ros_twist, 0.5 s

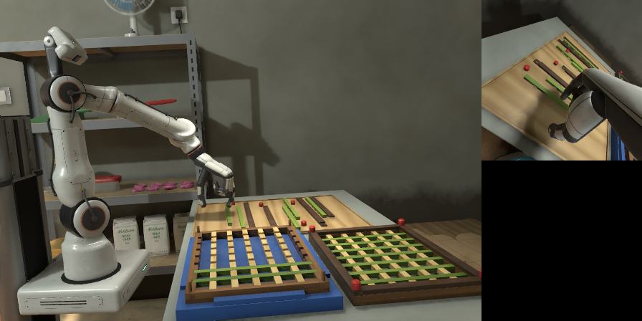R 414 306 820, -10 -2 -99, 97 20 -10, 47, tips 21 19 176, 21 114 178, 9 62 105, -14 57 94, -31 56 84. Base. Camera 593 -1077 1171, -6 99 -14, 100 5 -6

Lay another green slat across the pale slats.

twist: {linear: {x: 0.034, y: -0.010, z: -0.001}, angular: {x: 0.01, y: -0.04, z: -0.04}}
gripper: {position: 0.027}
thumb: {thumb_x: 0.002, thumb_y: 0.024, thumb_z: -0.036}
index: {index_x: 0.005, index_y: -0.040, index_z: -0.039}
middle: {middle_x: 0.000, middle_y: 0.000, middle_z: 0.000}
ring: {ring_x: 0.000, ring_y: 0.000, ring_z: 0.000}
little: {little_x: 0.000, little_y: 0.000, little_z: 0.000}
cmd_vel: {linear: {x: 0.000, y: 0.000}, angular: {z: 0.000}}
